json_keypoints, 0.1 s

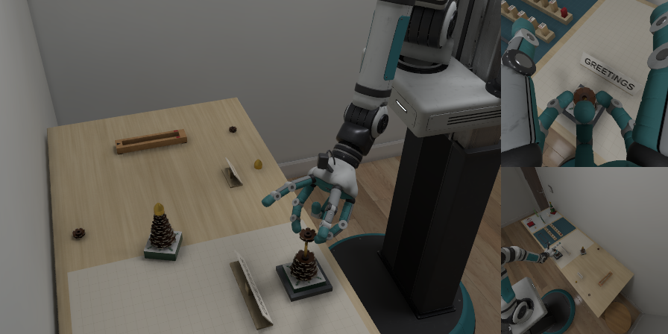R 477 385 145, 61 48 -63, -3 -78 -63, 79, tips 0 -96 145, 104 -33 136, 15 20 148, 12 -17 94, -23 -8 147. Base. Camera 785 1111 891, -20 -77 -60, -97 25 0
{"arm": {"points": [404.0, 327.5, 219.9, 479.0, 423.9, 175.9, 475.8, 347.0, 113.5], "thumb": [0.0, -96.2, 144.7], "index": [103.5, -33.4, 136.0], "middle": [15.3, 19.8, 147.7], "ring": [12.4, -17.3, 93.6], "little": [-22.8, -8.3, 147.5]}, "base": [0.0, 0.0, 0.000]}

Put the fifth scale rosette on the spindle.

{"arm": {"points": [404.4, 327.5, 215.9, 479.4, 423.4, 171.5, 476.2, 347.6, 109.9], "thumb": [0.0, -96.4, 144.6], "index": [102.8, -33.6, 135.7], "middle": [13.8, 18.5, 147.0], "ring": [12.5, -17.3, 93.3], "little": [-21.1, -7.9, 146.5]}, "base": [-0.1, -0.2, 0.000]}
